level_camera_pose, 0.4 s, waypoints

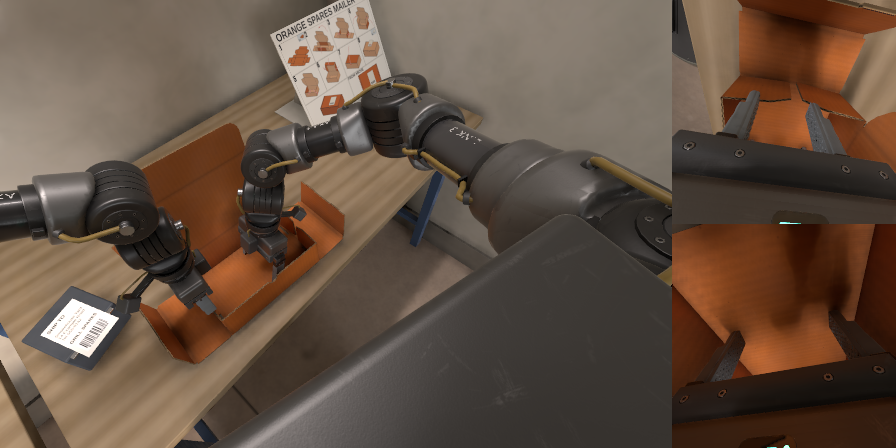R -175 669 362, -18 97 -18, 71 0 -71, 100. L -267 601 253, 1 100 -1, -68 1 74, 56. Base. Camera 686, 0 82 58, 100 0 0
R456667341482597482571500429100 L433650313501600499432501574056 B500500500

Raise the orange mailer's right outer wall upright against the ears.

R456669341482597482571500429100 L433654313505600494432508573057
